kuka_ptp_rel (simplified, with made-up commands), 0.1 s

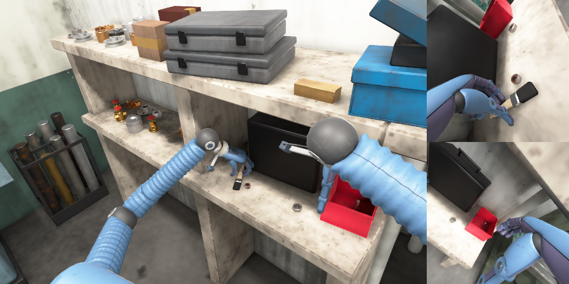R joints 128 34 -80 109 -94 97 -105, 632 -42 296, 0 0 -100, 100 0 0, 116, tips 15 -27 139, 23 111 142, 6 111 142, -11 111 137. L joints 60 52 -23 105 68 -86 -19, 776 419 22, 20 16 -97, -69 72 -2, 35, tips 15 -17 144, 24 -67 142, 7 -67 142, -9 -32 71. Torso joints 229. Camera 98 -236 816, 54 63 -55, 71 -70 -10

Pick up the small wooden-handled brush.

L: PTP_REL {A1 -0.67, A2 0.45, A3 0.86, A4 0.49, A5 -0.07, A6 -0.33, A7 3.72}
